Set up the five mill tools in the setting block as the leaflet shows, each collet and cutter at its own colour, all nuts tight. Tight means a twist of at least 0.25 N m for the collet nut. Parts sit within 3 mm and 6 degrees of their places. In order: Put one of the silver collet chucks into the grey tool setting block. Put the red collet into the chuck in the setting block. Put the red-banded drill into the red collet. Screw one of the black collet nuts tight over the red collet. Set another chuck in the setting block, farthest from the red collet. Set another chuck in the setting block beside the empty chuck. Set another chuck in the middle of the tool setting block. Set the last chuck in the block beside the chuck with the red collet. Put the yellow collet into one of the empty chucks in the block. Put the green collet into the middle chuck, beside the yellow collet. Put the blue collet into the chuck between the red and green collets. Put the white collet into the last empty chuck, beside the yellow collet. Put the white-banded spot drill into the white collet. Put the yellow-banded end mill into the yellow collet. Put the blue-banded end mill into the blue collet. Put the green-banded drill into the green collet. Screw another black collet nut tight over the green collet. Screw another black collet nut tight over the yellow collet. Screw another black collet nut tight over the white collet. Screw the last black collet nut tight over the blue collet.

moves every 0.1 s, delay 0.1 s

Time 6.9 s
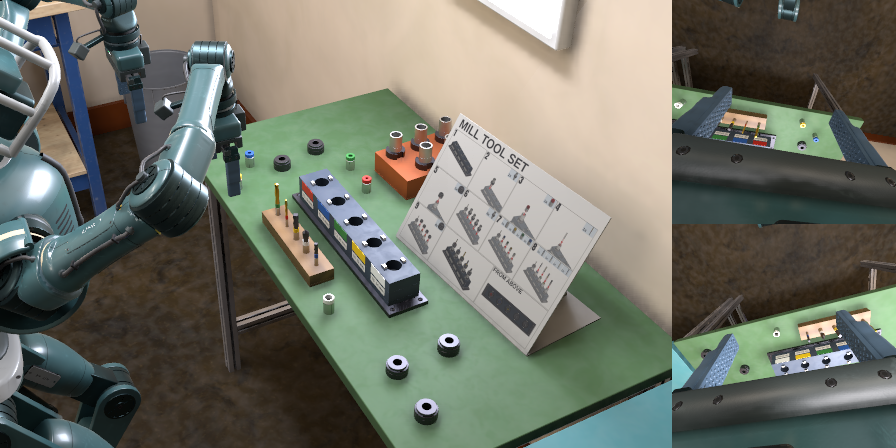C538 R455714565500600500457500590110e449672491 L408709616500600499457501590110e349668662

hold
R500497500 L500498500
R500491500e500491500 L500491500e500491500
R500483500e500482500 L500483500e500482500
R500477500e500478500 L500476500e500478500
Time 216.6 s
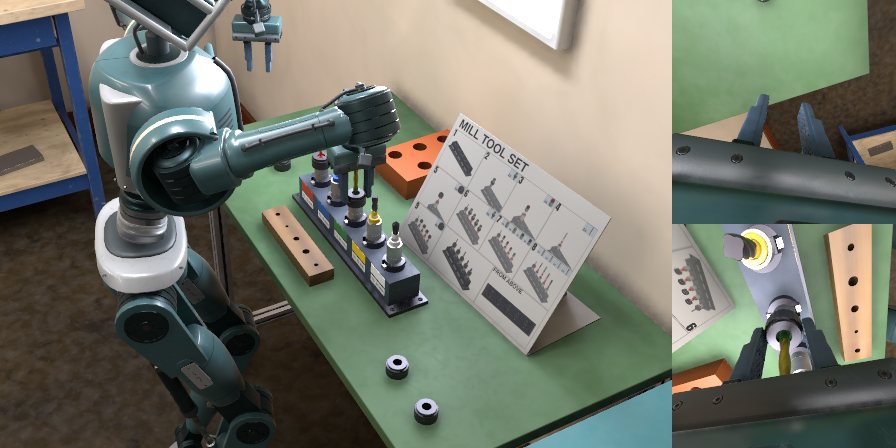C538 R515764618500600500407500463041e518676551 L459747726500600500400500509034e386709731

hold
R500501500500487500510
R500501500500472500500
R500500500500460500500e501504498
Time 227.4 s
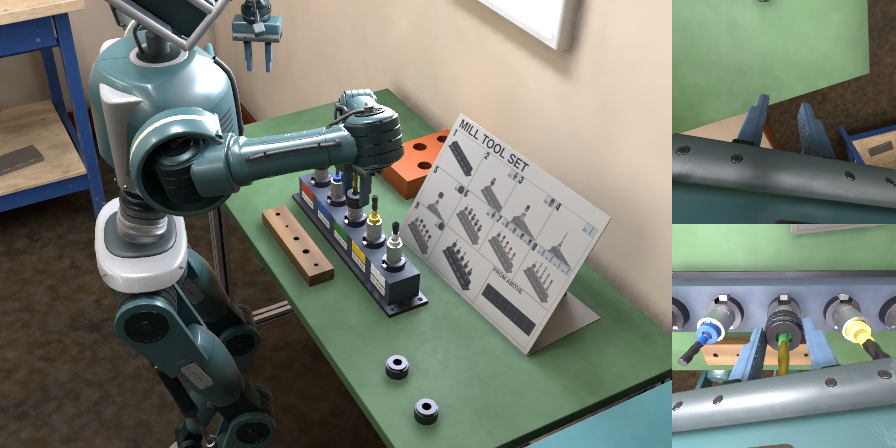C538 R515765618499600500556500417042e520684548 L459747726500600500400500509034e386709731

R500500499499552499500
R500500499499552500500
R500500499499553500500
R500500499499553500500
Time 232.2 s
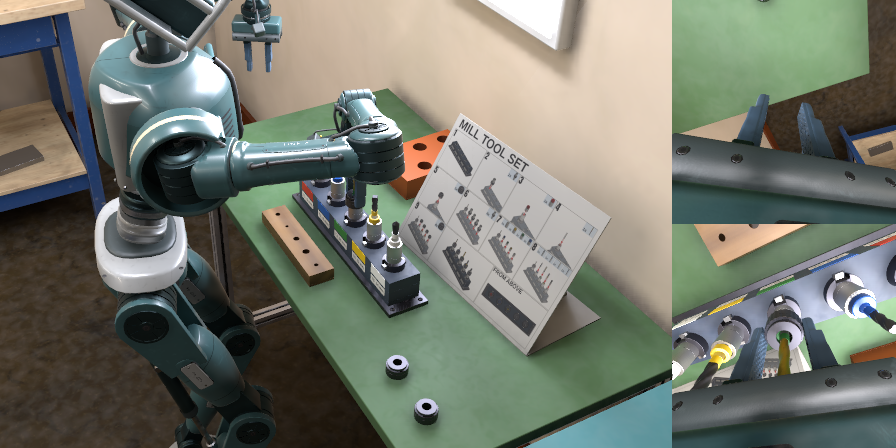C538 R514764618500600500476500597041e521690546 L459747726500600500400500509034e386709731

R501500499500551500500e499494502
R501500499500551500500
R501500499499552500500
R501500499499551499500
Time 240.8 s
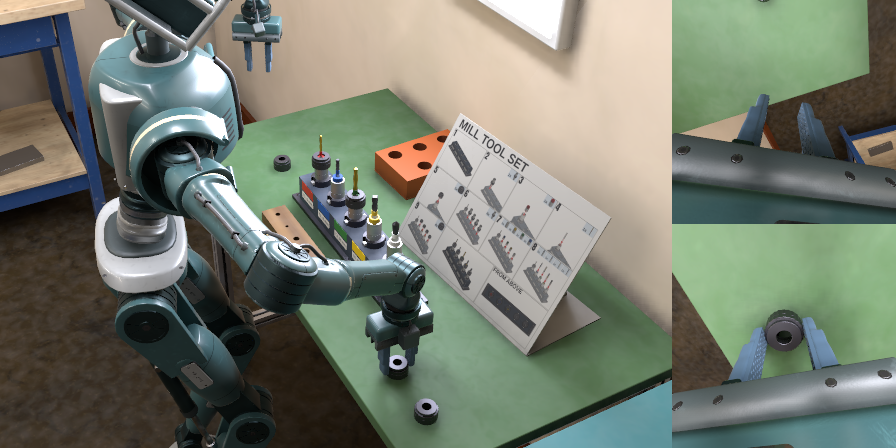C538 R532794529500600500591500542042e486701484 L459747726500600500400500509034e386709731

R498483507501493500500
R495475514500487500500
R492472521499483500500
R491473525500482500500
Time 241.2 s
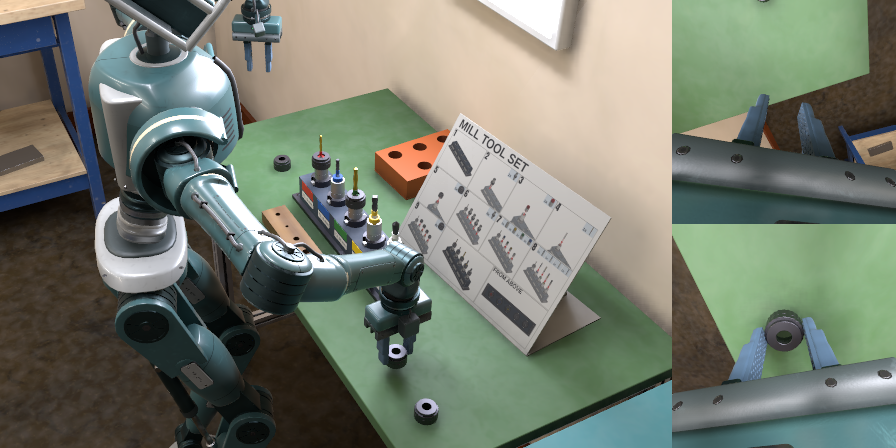C538 R531787532500600501586500552042e484700483 L459747726500600500400500509034e386709731

R490475528500482500500
R490477529500482500500
R489478529500482500500
R489478530500482501500
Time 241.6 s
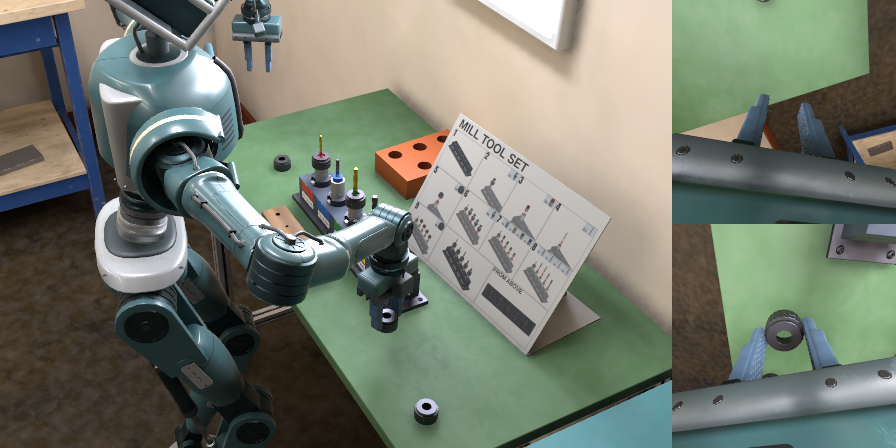C538 R527776543501600500568500573042e486697485 L459747726500600500400500509034e386709731

R489478530500482501500
R489478531500482500500
R489479531500482500500
R490479531501481500500
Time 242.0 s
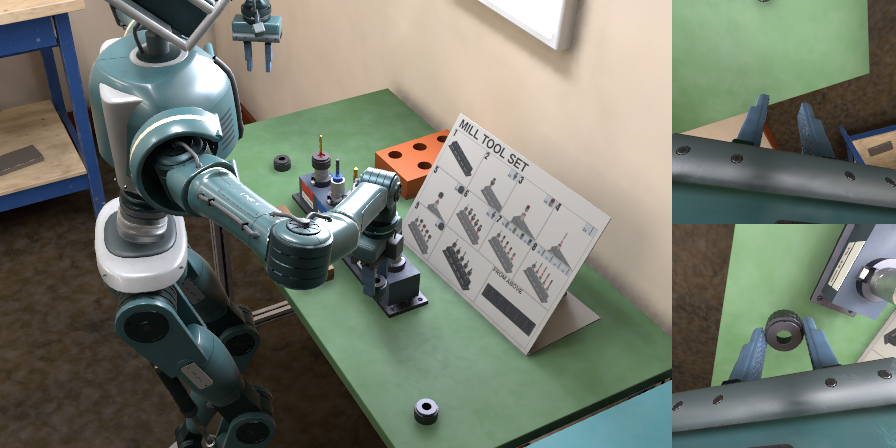C538 R522766556500600500546500589042e493694490 L459747726500600500400500509034e386709731

R492479531501482500500
R492479531500482500500
R493478532500482500500e519484525
R495478532500482500500e518483527
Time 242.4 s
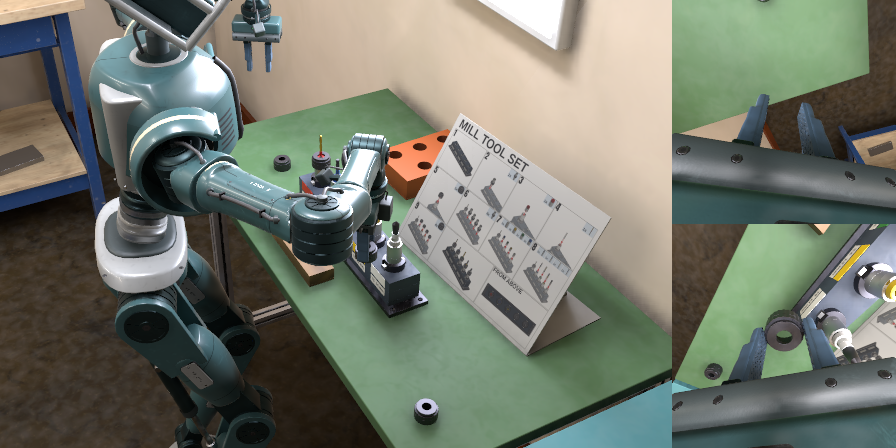C538 R518757570500600500519500598042e501689498 L459747726500600500400500509034e386709731

R497479532500482500500e517486528
R500479532500482500500e516489528
R505479532501482500500e514489529
R509481531501482501500e512489529
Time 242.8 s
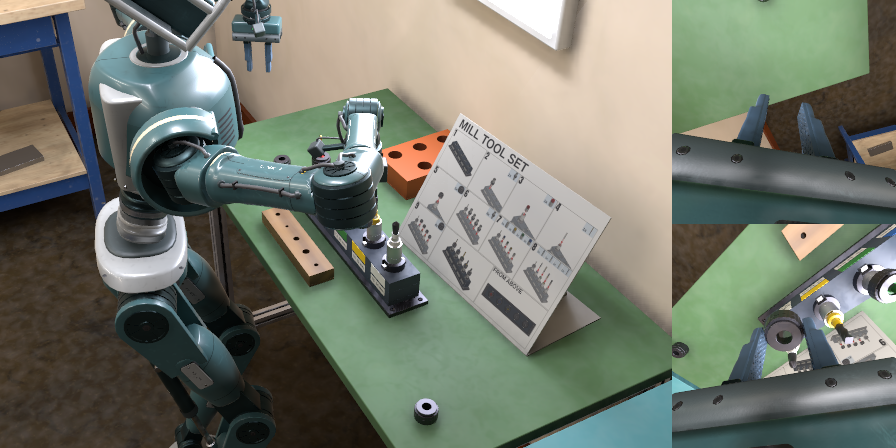C538 R517748584501600500492500600042e509683510 L459747726500600500400500509034e386709731

R513486530500482500500
R514491529500483500500
R510501521500487500500
R506509511501491500500
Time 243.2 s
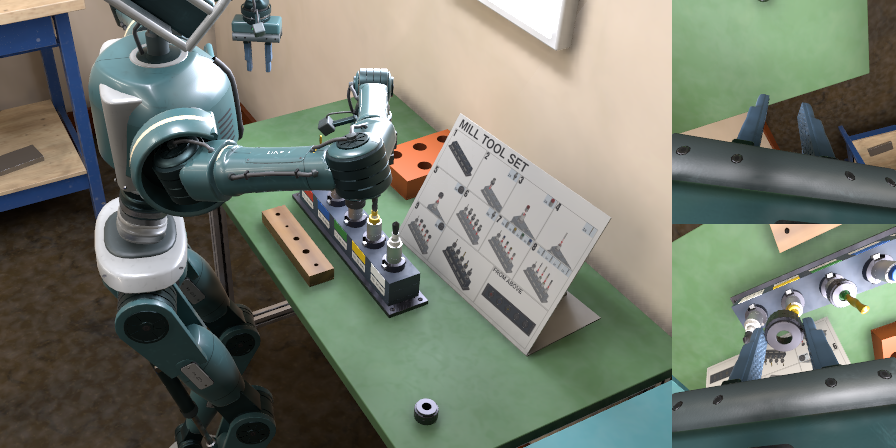C538 R522742597500600500465500594042e514679523 L459747726500600500400500509034e386709731

hold
R501502500500499499500
hold
hold
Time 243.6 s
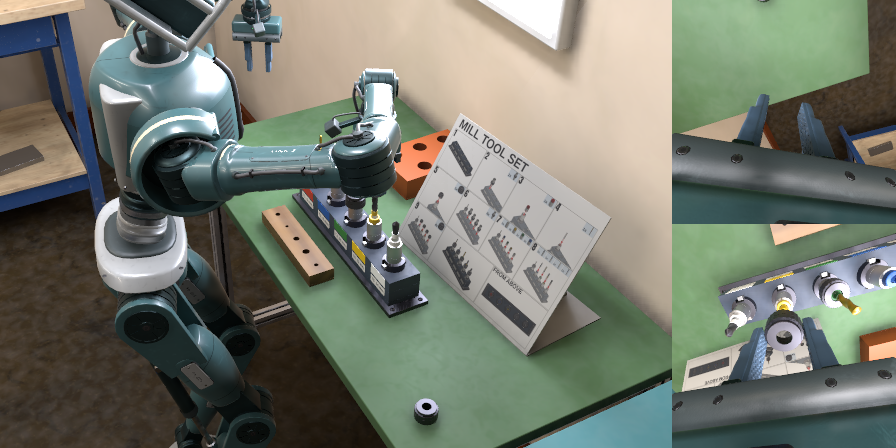C538 R523744600500600501458500591042e515681526 L459747726500600500400500509034e386709731

R501509500
R501518500
R501523501
R500523501
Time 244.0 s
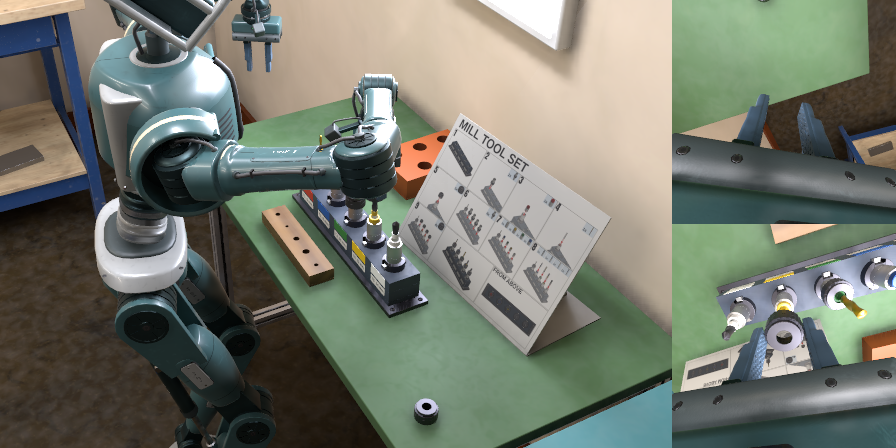C538 R523748600500600500458500591042e516683526 L459747726500600500400500509034e386709731

R500522500
R500519499
R500511499
R500503500
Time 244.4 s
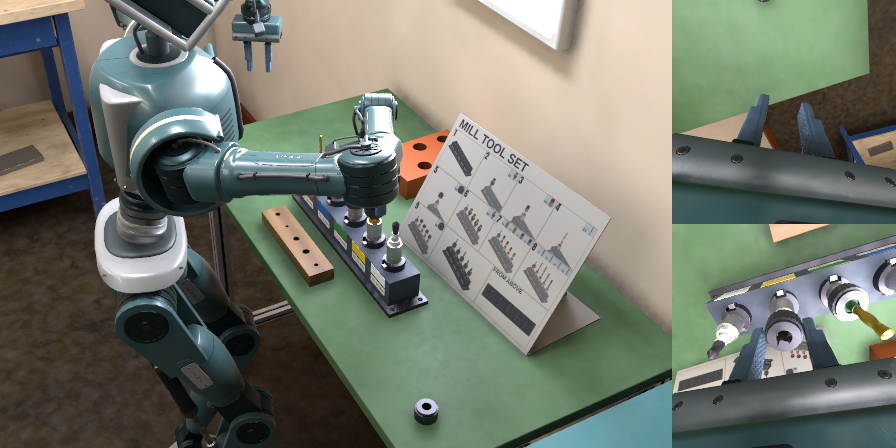C538 R524758600500600500458500591042e517688527 L459747726500600500400500509034e386709731

hold
hold
R499504500e500498501
R499508501
R499509501
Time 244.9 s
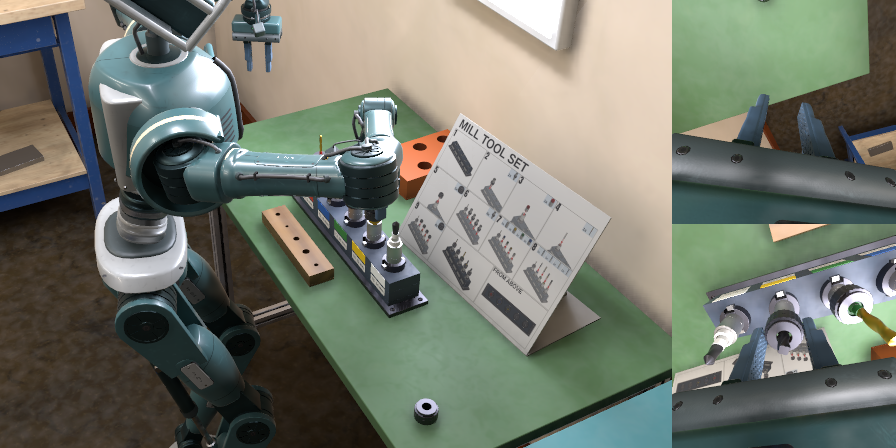C538 R523759600500600500458500591042e517688527 L459747726500600500400500509034e386709731

R500508500
R500505500
hold
hold
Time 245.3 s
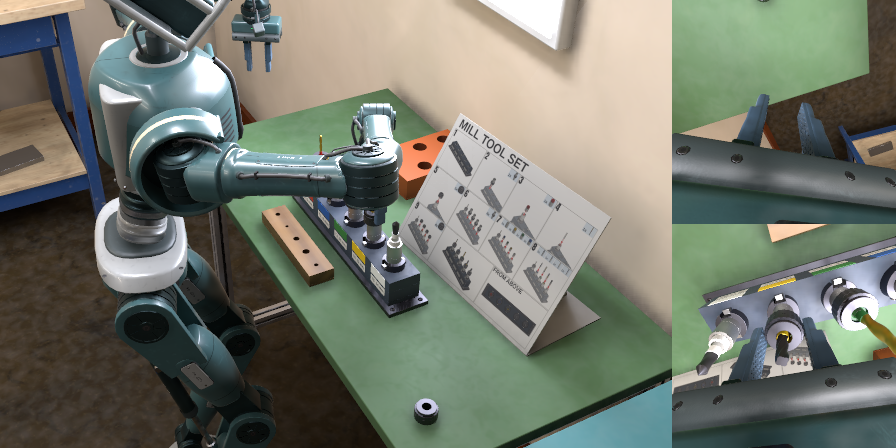C538 R523762600501600500458500591042e518689528 L459747726500600500400500509034e386709731

R500503499500502501500
R501502499501513501500
R500502499501526500500
R500502500500537500500
